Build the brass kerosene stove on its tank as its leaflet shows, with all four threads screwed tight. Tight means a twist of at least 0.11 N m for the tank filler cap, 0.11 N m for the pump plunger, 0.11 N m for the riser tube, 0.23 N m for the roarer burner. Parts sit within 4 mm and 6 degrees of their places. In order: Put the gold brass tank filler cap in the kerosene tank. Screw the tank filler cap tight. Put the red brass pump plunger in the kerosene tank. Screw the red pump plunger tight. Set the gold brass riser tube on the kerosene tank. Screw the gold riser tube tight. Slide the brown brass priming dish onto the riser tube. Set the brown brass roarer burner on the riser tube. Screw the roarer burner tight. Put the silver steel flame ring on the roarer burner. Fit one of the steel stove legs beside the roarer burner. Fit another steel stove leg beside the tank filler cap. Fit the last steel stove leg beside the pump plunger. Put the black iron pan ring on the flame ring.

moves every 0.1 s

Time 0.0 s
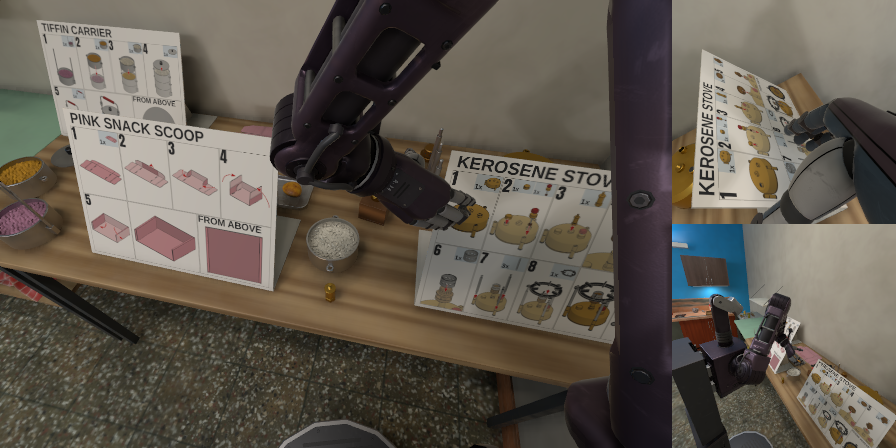C552 R533572325548552571569528433081t513490603i518589604m503590605r489590602l476588586e527493287

R499500499
R499498499
R499493499e500494500
R499487500e500487500
R499481500e500481501
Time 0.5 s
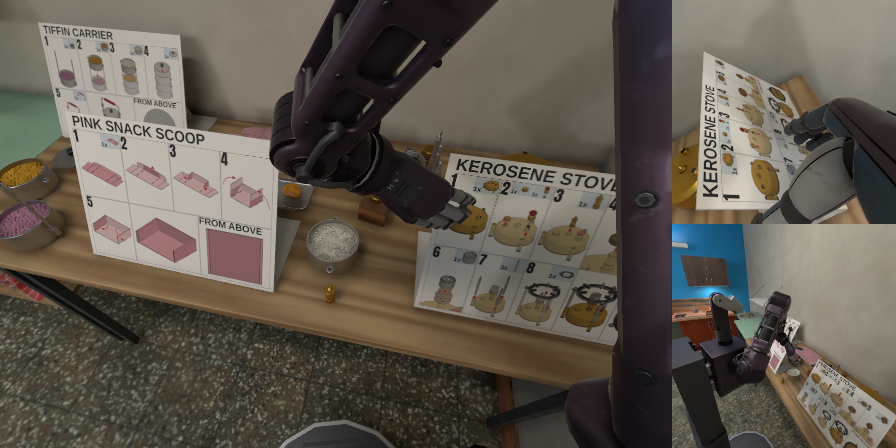C552 R533571325548552571569528433081t513490603i518589604m503590605r489590602l476588586e527492287

R499476499e500478499
R499473499e502475497
R499475499e501477498
R500476499e501478499
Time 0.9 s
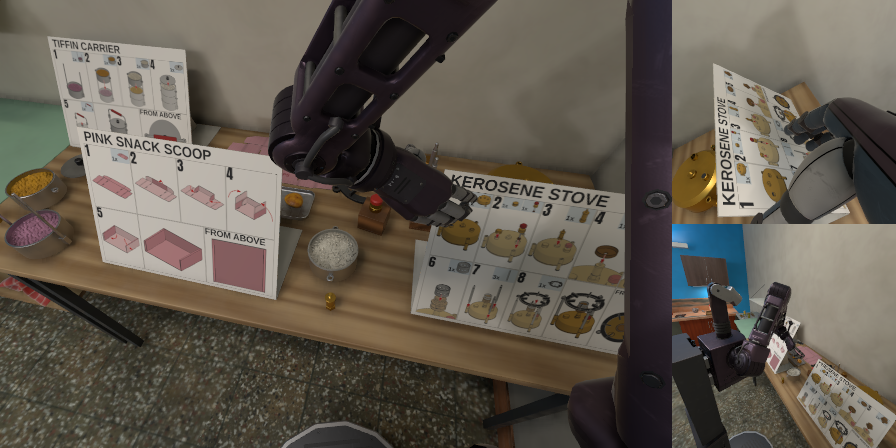C552 R533570325548552571569528433081t513490603i518589604m503590605r489590602l476588586e528492286

R500479500e500479500
R499479500e500479500
R499480499e499480501
R499479499e500479501
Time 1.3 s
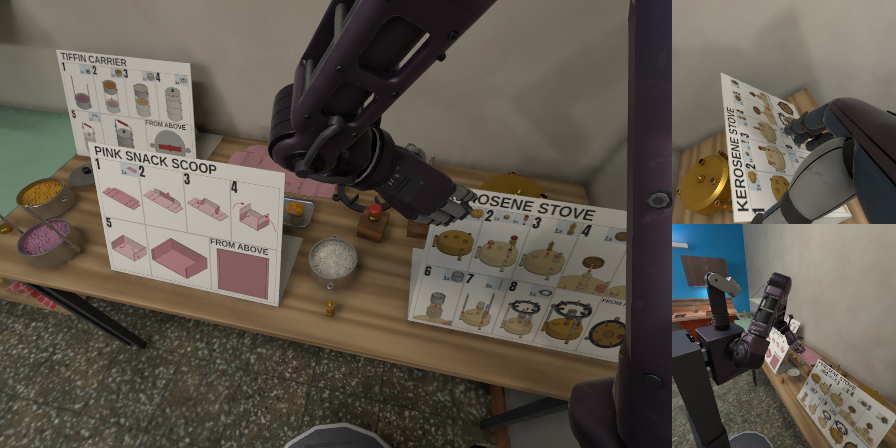C552 R533570325548552571569528433081t513490603i518589604m503590605r489590602l476588586e528492286

R499478499e500478501
R499478499e499478501
R499477499e499477500
R499477499e500477500
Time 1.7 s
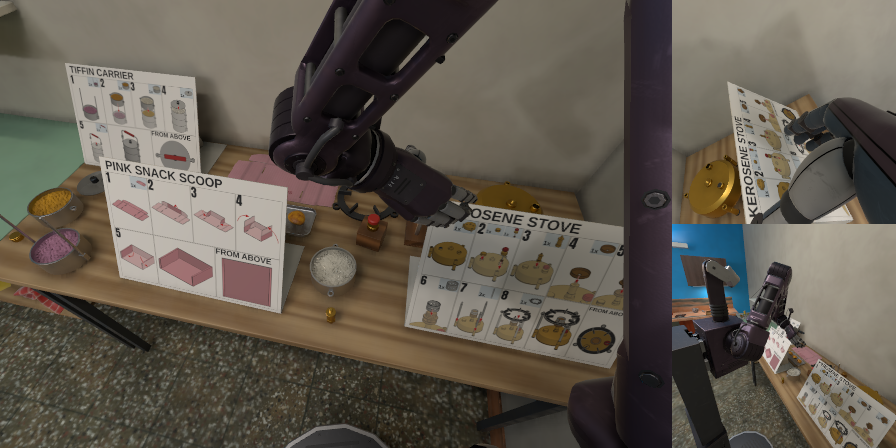C552 R533570325548552571569528433081t513490603i518589604m503590605r489590602l476588586e528492287

R499477499e500478500
R499477499e500478500
R499478500e500478500
R499482500e498480502
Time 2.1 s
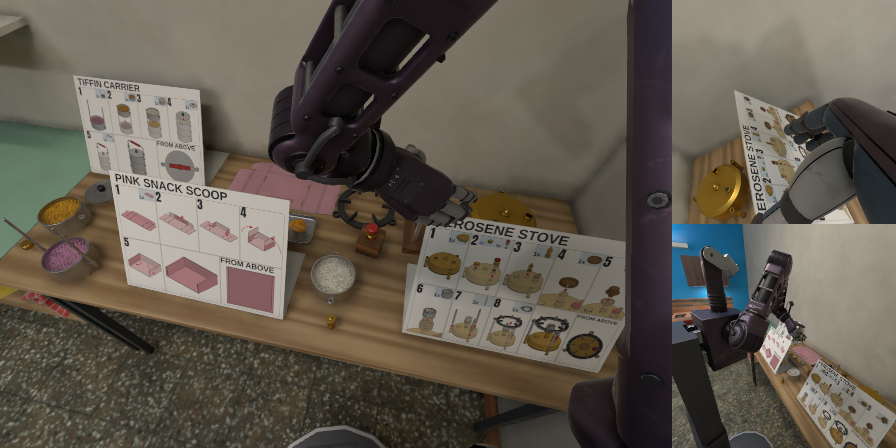C552 R533570325548552571569528433081t513490603i518589604m503590605r489590602l476588586e528492286

R499488499e497485504
R499494499
hold
hold
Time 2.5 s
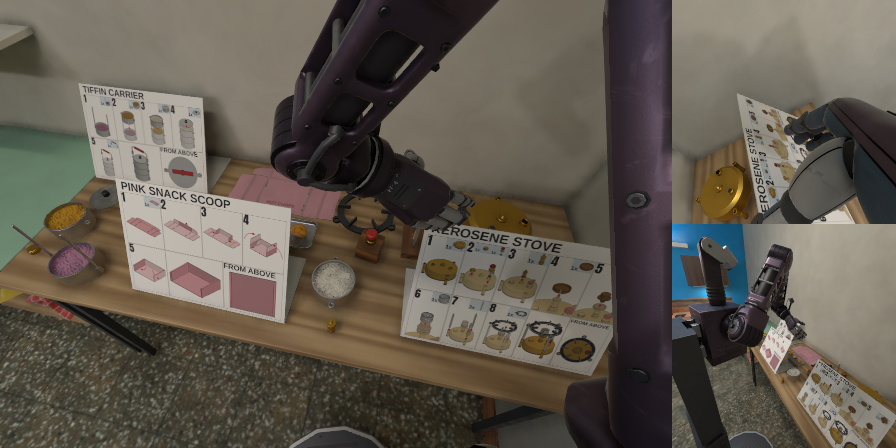C552 R533572325548552571569528433081t513490603i518589604m503590605r489590602l476588586e527493288

hold
hold
hold
B501503500
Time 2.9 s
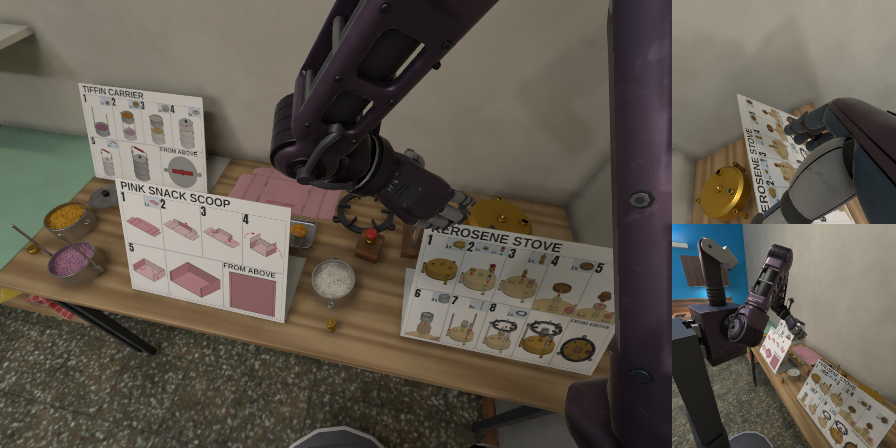C552 R533572325548552571569528433081t513490603i518589604m503590605r489590602l476588586e527493287

B502507500
B503512500
B504516500
B505520501
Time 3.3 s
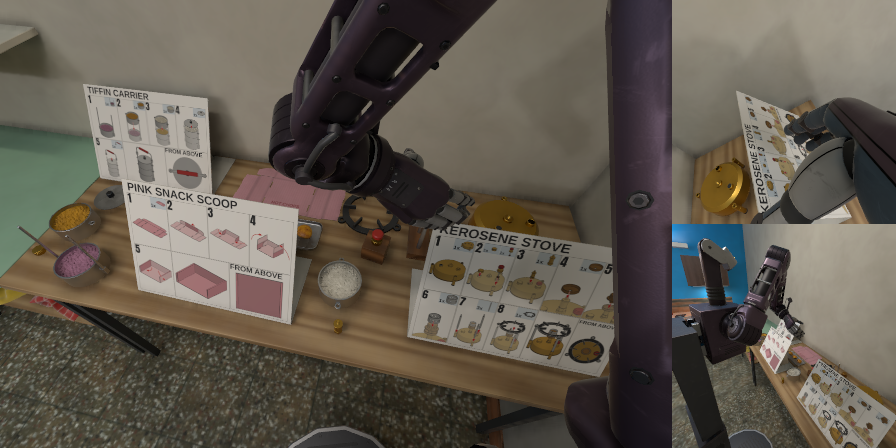C552 R533571325548552571569528433081t513490603i518589604m503590605r489590602l476588586e527493287

B505523501
B506527500
B507531500
B509534501
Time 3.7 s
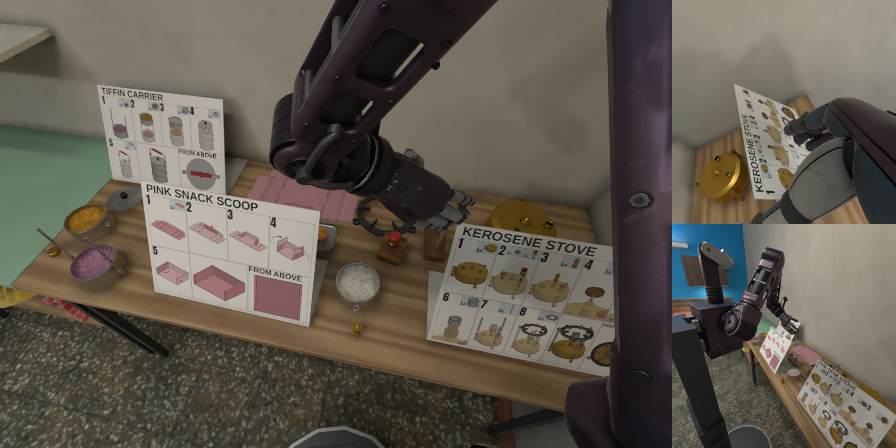C552 R533572325548552571569528433081t513490603i518589604m503590605r489590602l476588586e528493287

B510538501
B510542501
B511545501
B512548501
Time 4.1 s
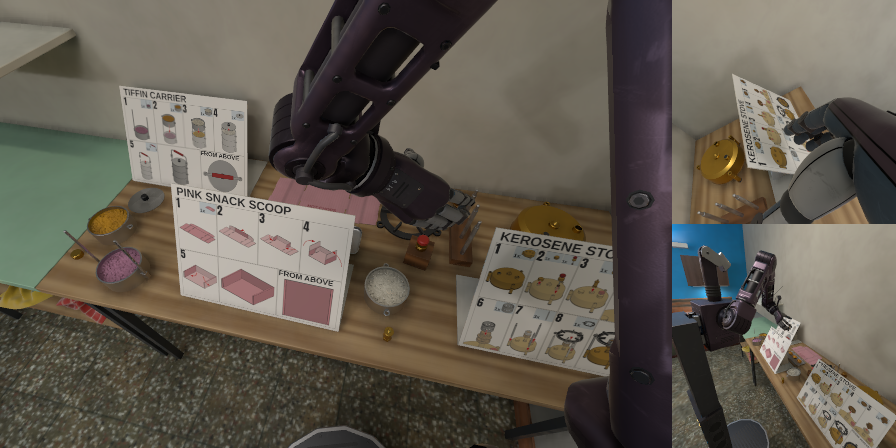C552 R533571325548552571569528433081t513490603i518589604m503590605r489590602l476588586e529493287

B513552501
B513555501
B513557501
B514560501
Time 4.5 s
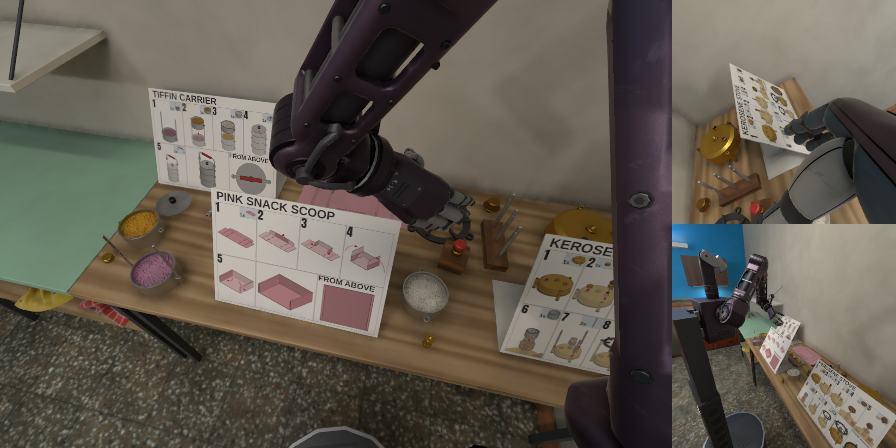C552 R533572325548552571569528433081t513490603i518589604m503590605r489590602l476588586e530493287

B515562501
B516566501
B517568501
B517569501
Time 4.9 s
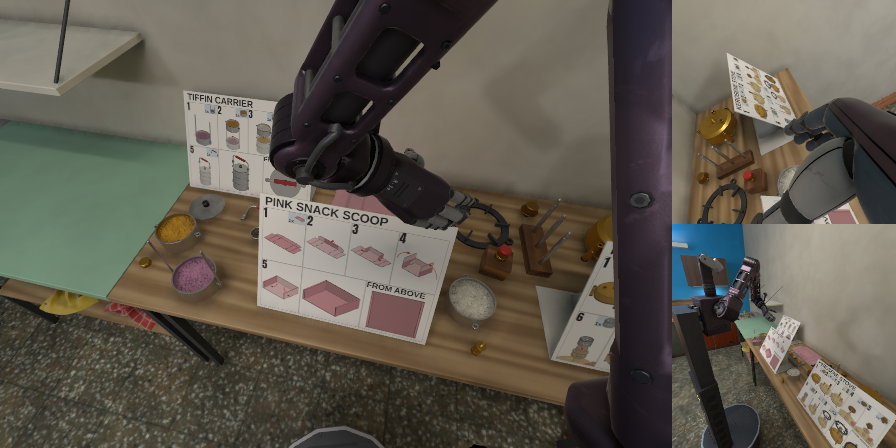C552 R533571325548552571569528433081t513490603i518589604m503590605r489590602l476588586e531493287

B518571501
B518572501
B518574501
B518574502
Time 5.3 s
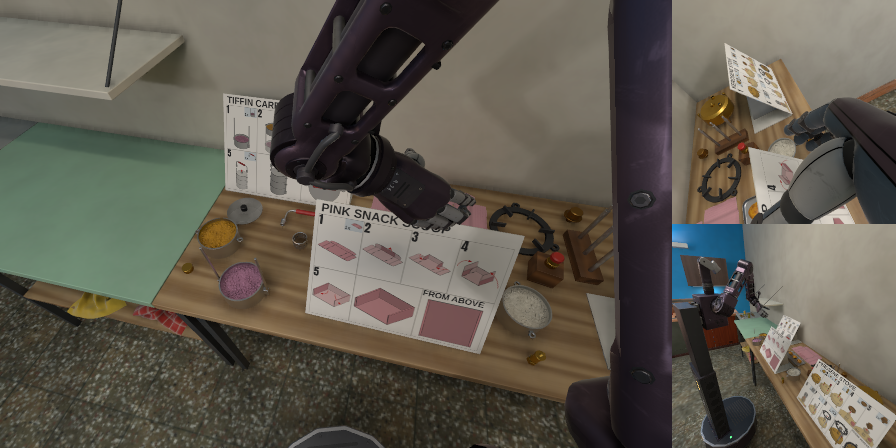C552 R533572325548552571569528433081t513490603i518589604m503590605r489590602l476588586e531493287

B518576502
B519577501
B518577501
B519578502
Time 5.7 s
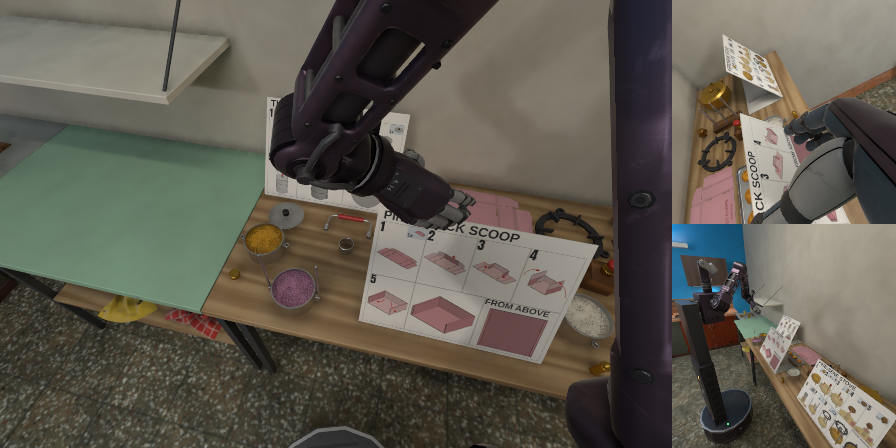C552 R533572325548552571569528433081t513490603i518589604m503590605r489590602l476588586e531493287

B518577502
B519578501
B519577501
B519577501
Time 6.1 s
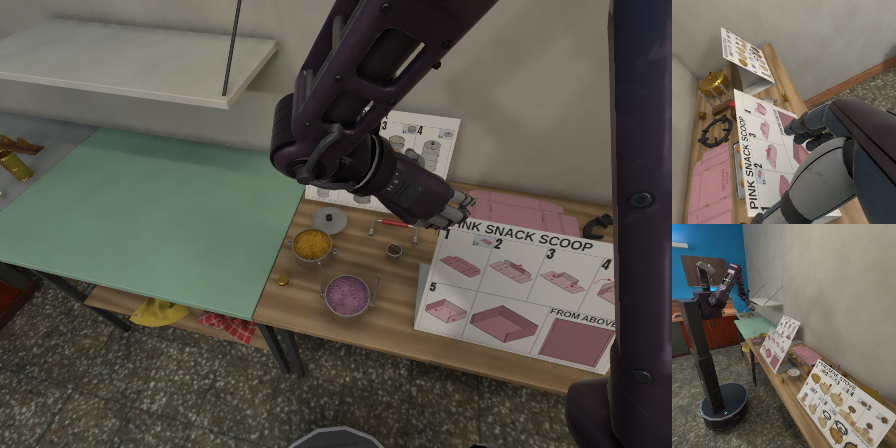C552 R533571325548552571569528433081t513490603i518589604m503590605r489590602l476588586e531493287

B518575501
B518574501
B518574502
B518572502
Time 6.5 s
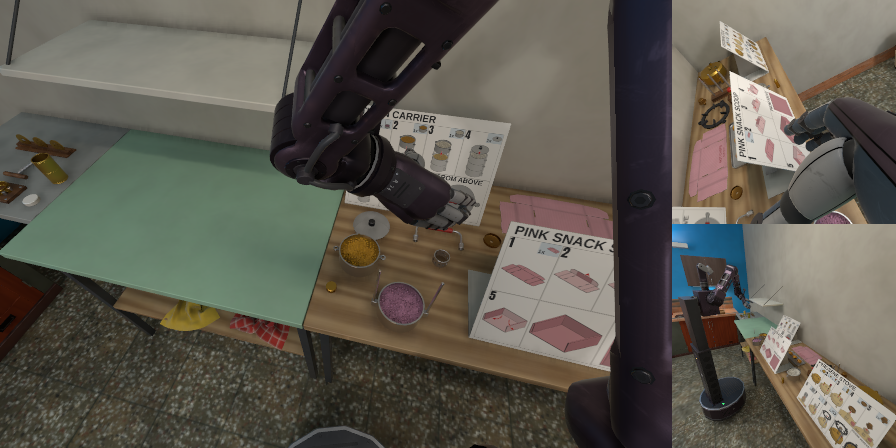C552 R533571325548552571569528433081t513490603i518589604m503590605r489590602l476588586e531493287

B517569501
B516568501
B516567501
B516564501
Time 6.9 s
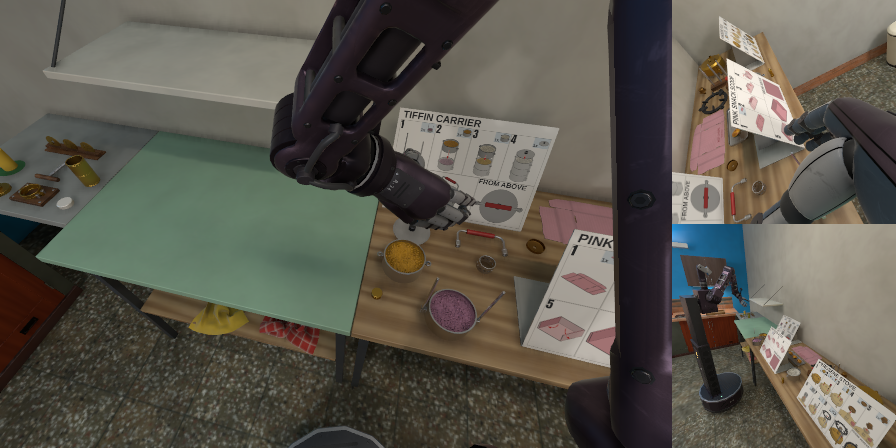C552 R533571325548552571569528433081t513490603i518589604m503590605r489590602l476588586e531493287

B515561501
B514560501
B513556501
B513554501
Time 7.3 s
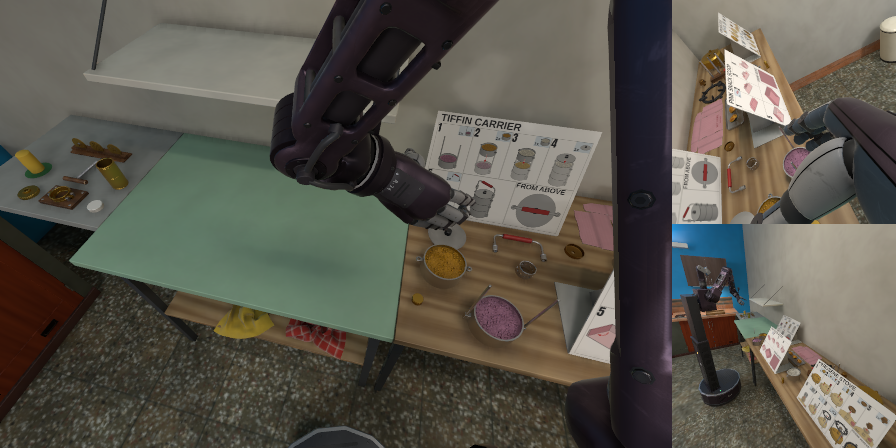C552 R533571325548552571569528433081t513490603i518589604m503590605r489590602l476588586e530493287

B512550501
B512548501
B511544501
B510540501
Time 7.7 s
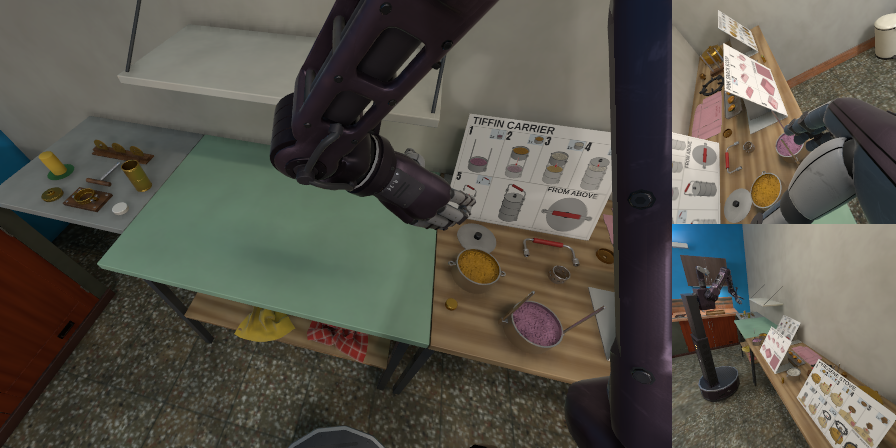C552 R533571325548552571569528433081t513490603i518589604m503590605r489590602l476588586e530493287

B509537501
B508533501
B507530500
B506526500
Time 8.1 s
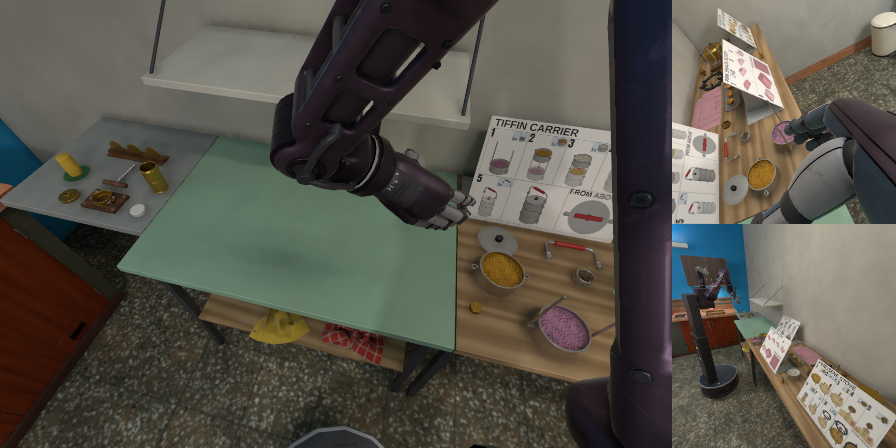C552 R533571325548552571569528433081t513490603i518589604m503590605r489590602l476588586e529493287

B505522500
B505517501
B504513500
B502510500
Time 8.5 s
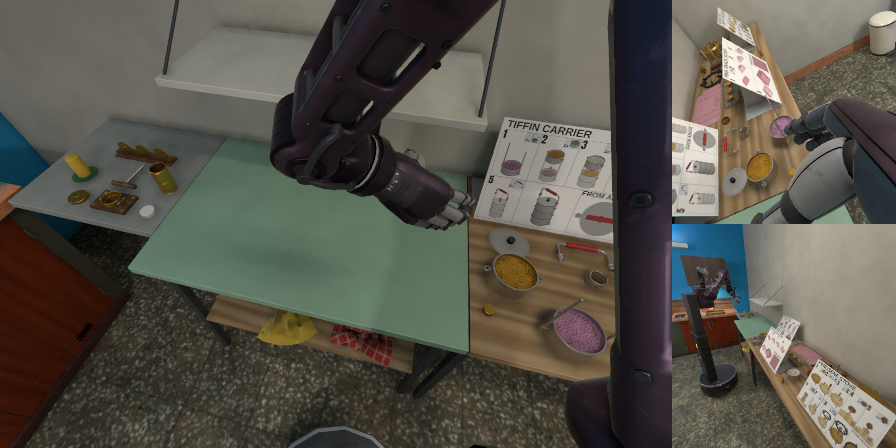C552 R533571325548552571569528433081t513490603i518589604m503590605r489590602l476588586e528493287

B501506500
hold
hold
hold
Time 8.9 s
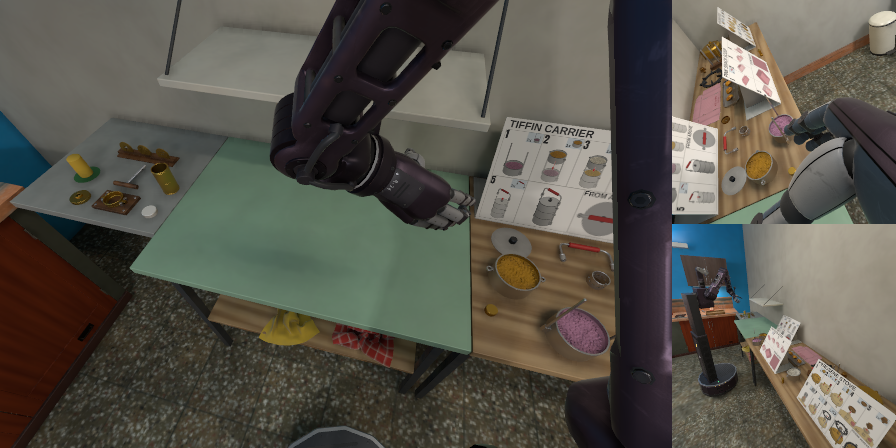C552 R533571325548552571569528433081t513490603i518589604m503590605r489590602l476588586e527493287

hold
hold
hold
hold
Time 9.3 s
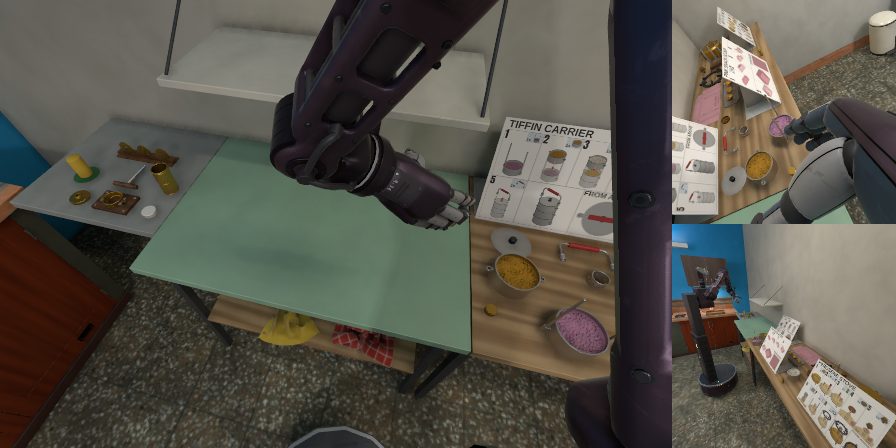C552 R533571325548552571569528433081t513490603i518589604m503590605r489590602l476588586e527493287

Rr500496501
Ri501500500m501500500r500476499l501487505
Ri502500500r501449481l504461502
Rm502500500r502450459l506447481
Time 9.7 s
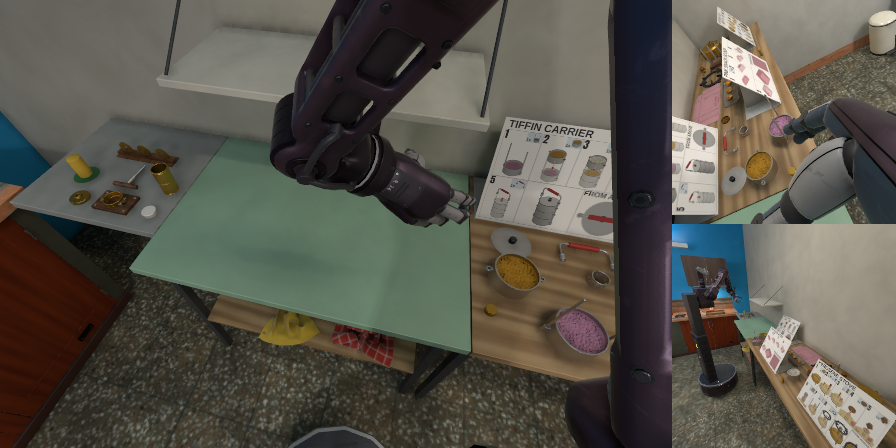C552 R533571325548552571569528433081t513490603i519589604m504590605r488550594l478561591e527493287

Rr503471456l505460461
Rl503483465
hold
Rl500502495
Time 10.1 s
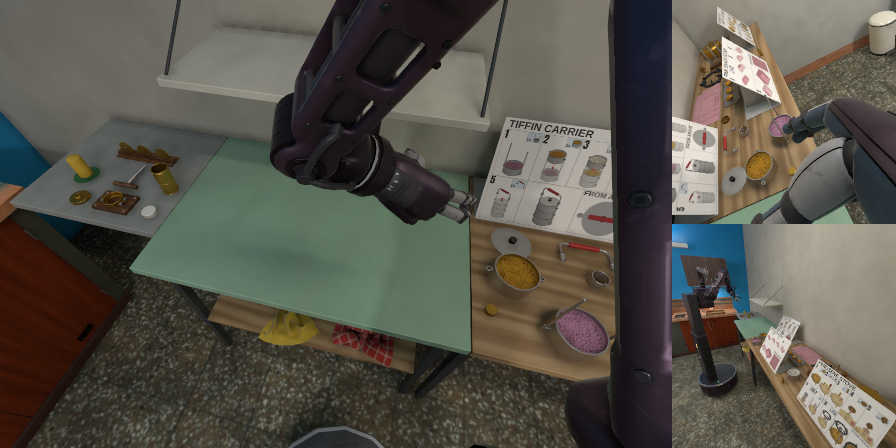C552 R533571325548552571569528433081t513489603i520589604m505590605r491534557l482532553e527493287

R499500498499501502500t500509501i500488501m500491500r500500499l500501497
R498500495498503507500t500512501i500485501m500488500
R497500492497505513500t500513501i500487500m500488500
R498502489496507516500t500512500i500490500m500488500
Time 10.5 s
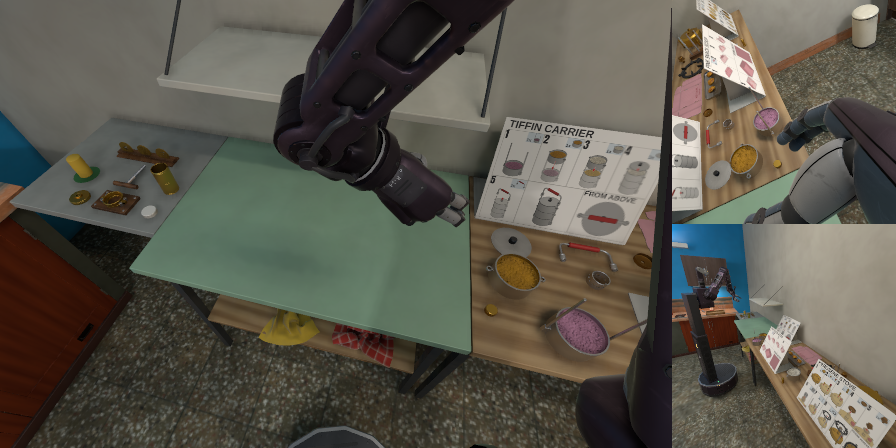C552 R533572323544560567562534429061t513502605i520574605m505577605r491534556l482533550e532491287

R497504487495508518500t500506500i500495500m500490500
R497505487495508517500t500505500i500495500m500495500
R496506487495509517500i500499500m500499500
R496507487494510516500t500513499i500494500m500495499r500500498l501500499
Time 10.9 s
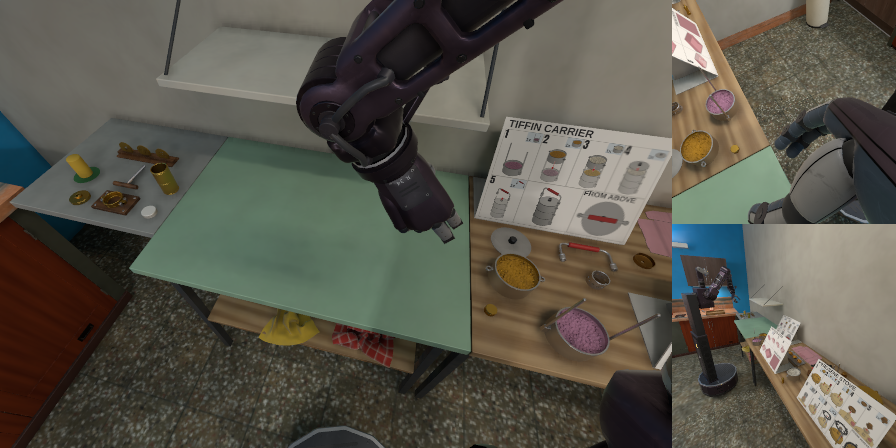C552 R531575318535574557543541420049t513508605i520569605m505570605r491534556l482533550e544491287

R496507487494511516500t500501500i500499500m500499500r500500499l501500500
R496507487495511516500t501512499i500494500m500493499r500500499l501500499
R496507487495511516500t500496500i500502500m500501500r500500501l500500501
R496507487494512515500
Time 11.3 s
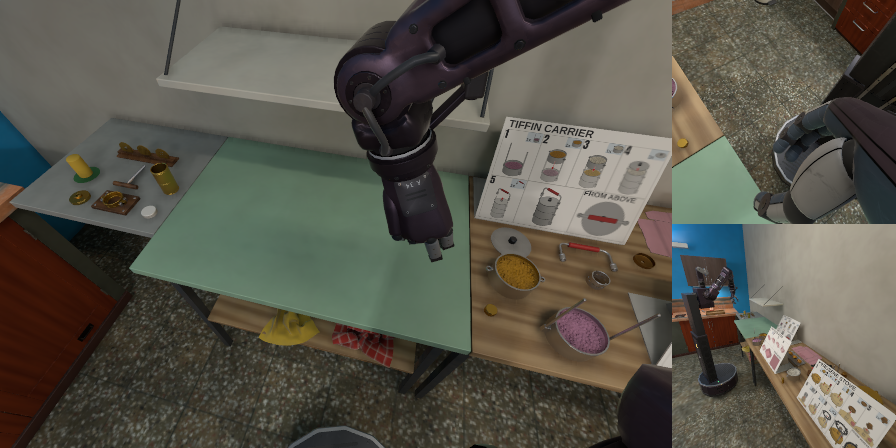C552 R530578312525585546520542411038t513515604i520566605m505566605r491534555l482533550e555493287

R496507487494512514500
R496508487494513514500e532516503
R497508487494513513500t500499500e536521505
R498509487494514513500l500500499e539525505
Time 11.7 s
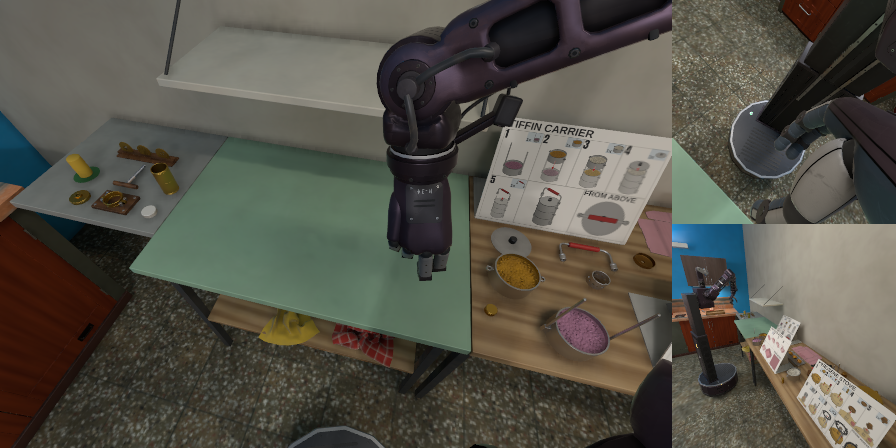C552 R529582307516593534495535407045t513511604i520568605m505568605r491534556l482533551e568499288

R500510488494514513500e537526503
R501510489493514512500e537530501
R501510489493515512500e538535499
R502511490493515511500e539539496
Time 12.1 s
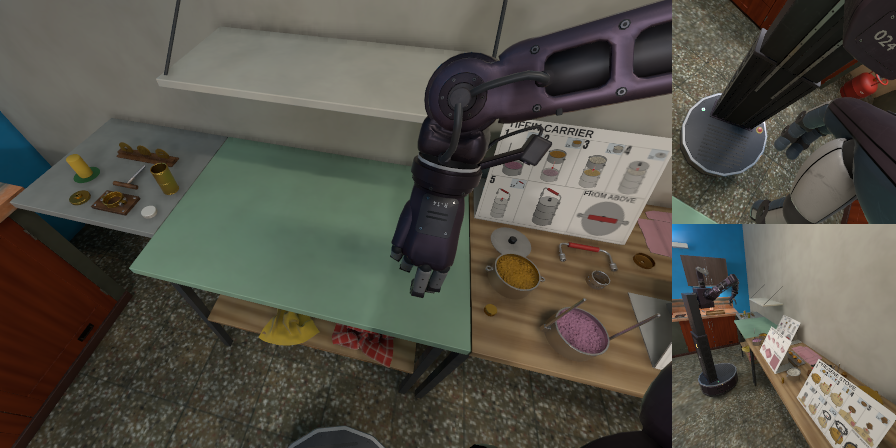C552 R529586302505597523470523407045t513510604i520568605m505568605r491534556l482533550e583511289

R505511491493515511500e537538492
R506511493493515510500e533536489
R507511493493516510500e530535486
R508512494492516510500e529536483
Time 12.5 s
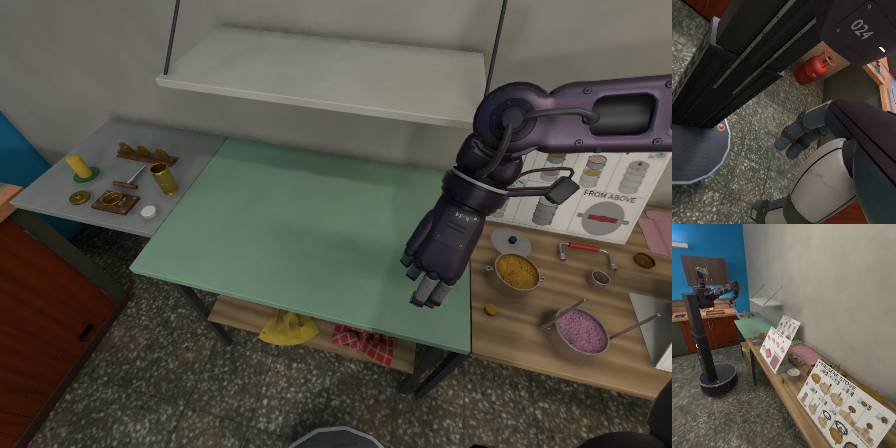C552 R531591299494599513448508415045t513510604i520568605m505568605r491534556l482533550e597526285

R509512496492516509500e527534480
R510511497492516508500e523533479
R510511498492516508500e521531477
R511511499492516508500
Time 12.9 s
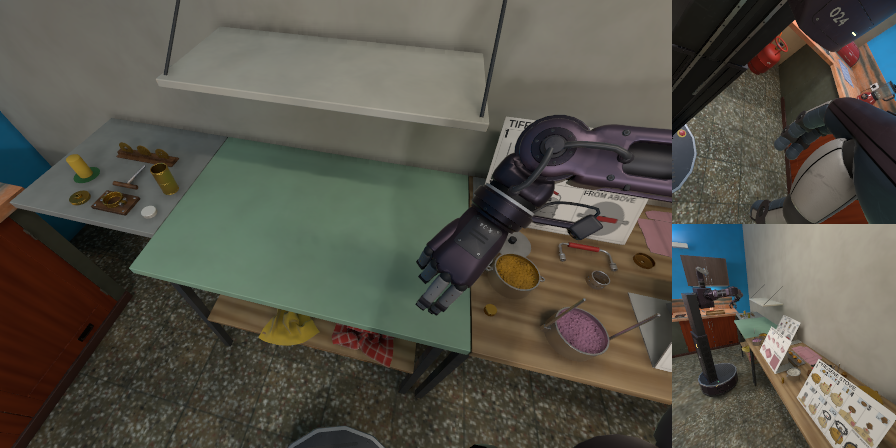C552 R536596298484599504430491429045t513510604i520568605m505568605r491534556l482533550e607540277

R511510499492516508500
R511510500492516507500
R511510501492517507500
R512510501492517506500
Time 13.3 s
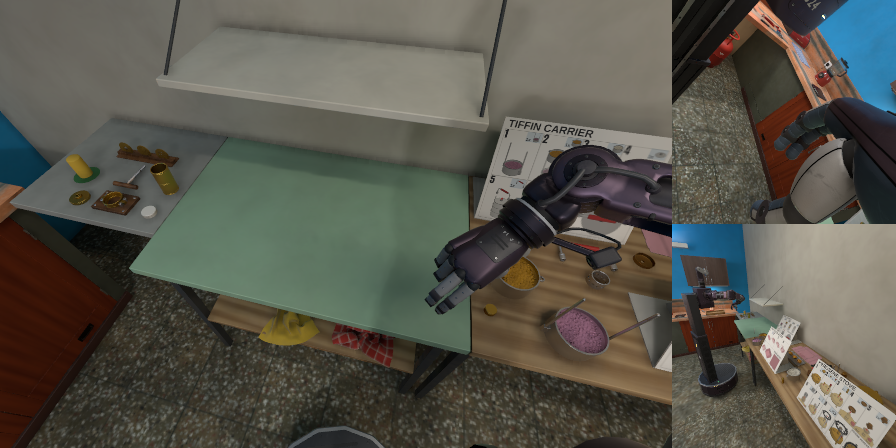C552 R540600298473596497417476449045t513510604i520568605m505568605r491534556l482533550e612547268

R512509501491517506500
R512509502491517506500
R512509503491516506500
R512509503491516505500
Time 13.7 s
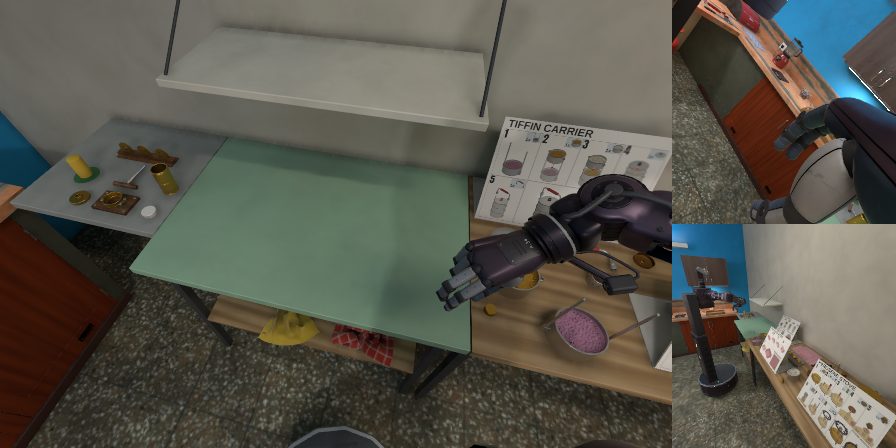C552 R546604299464593492411463474045t513510604i520568605m505568605r491534556l482533550e615552259

R512509503491517505500
R513509503491517504500
R513509503490517504500
R512509503490517504500
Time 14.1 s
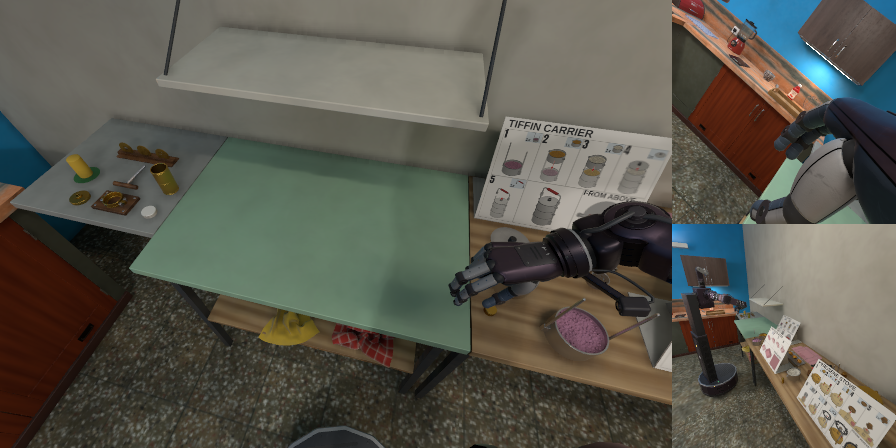C552 R551607300456589489410456502045t513510604i520568605m505568605r491534556l482533550e616555252

R511510503490517504500
R511510504491517504500e502502488
R511510504491517503500e502500489
R512510504490517503500e502499490
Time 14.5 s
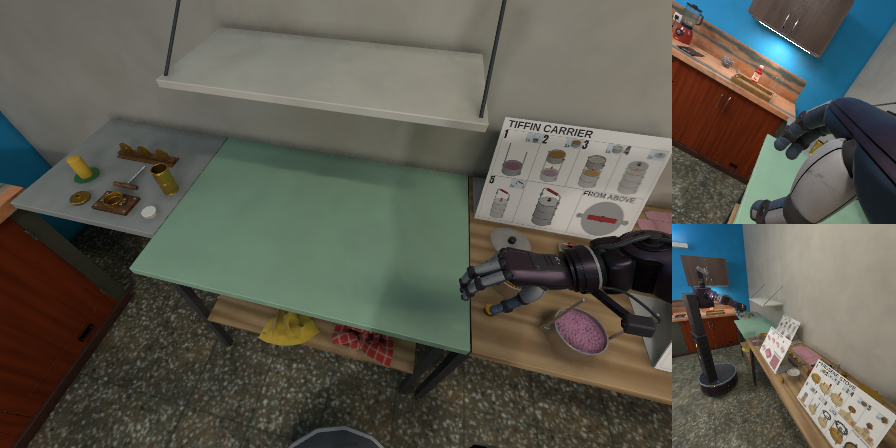C552 R556612302448585489417453529045t513510604i520568605m505568605r491534556l482533550e617557247

R512510504490517503500
R511510504491517503500
R511510504490517502500
R511510504490517502500
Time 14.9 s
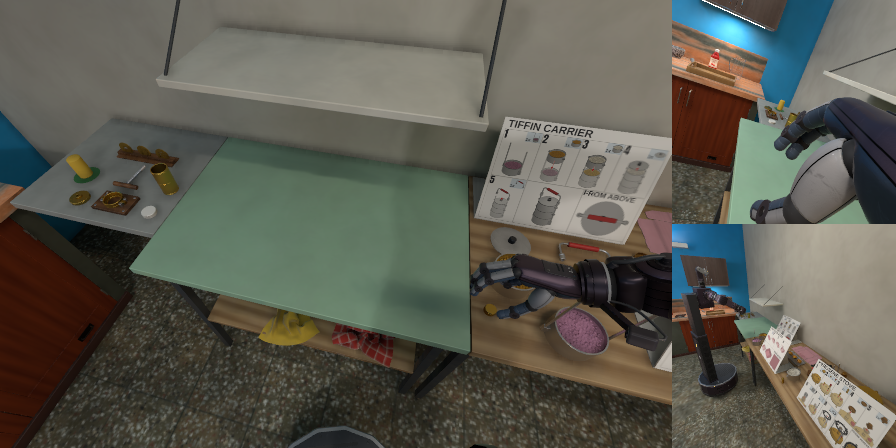C552 R561616303442581490429456555045t513510604i520568605m505568605r491534556l482533550e617557243

R511510504490517502500
R510510505490517502500
R510510505491518501500
R510510505491518501500
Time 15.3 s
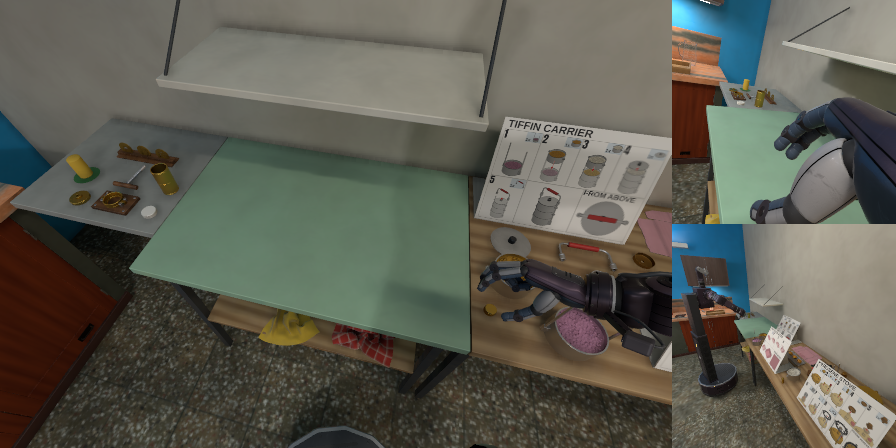C552 R566620305438579494447463576045t513510604i520568605m505568605r491534556l482533550e617557240

R510510505490517501500
R510510505490517501500
R510511505491517500500
R510511506491518500500
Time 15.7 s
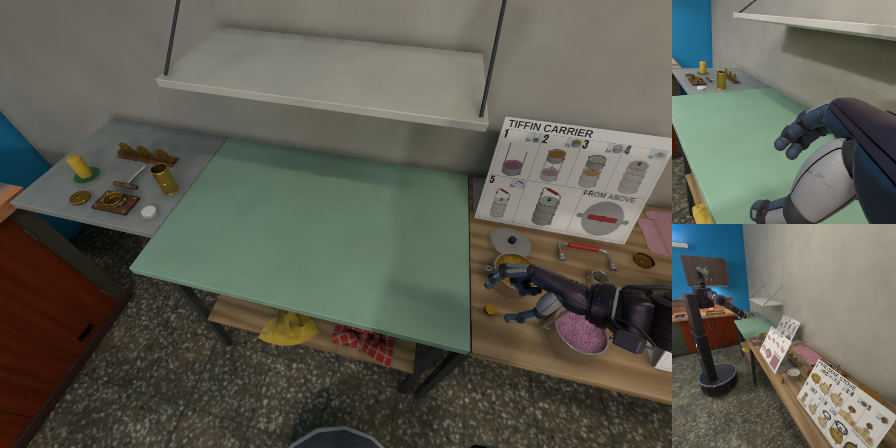C552 R570624308436577499468475591045t513510604i520568605m505568605r491534556l482533550e617556238

R510510506491518500500
R509510506491518500500
R509511506491518499500
R509511506491518499500
